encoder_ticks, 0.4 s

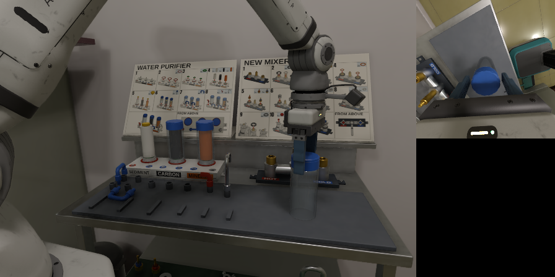R joints 37 34 96 0 50 -112, 504 -340 134, 0 0 -100, -96 27 1, 73. Torso joints 508. Camera -92 -338 343, 91 33 -25, 33 -94 -4
2475,2435,3146,2049,2616,772,73,508

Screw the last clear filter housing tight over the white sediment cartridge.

2475,2436,3147,2049,2614,772,47,508
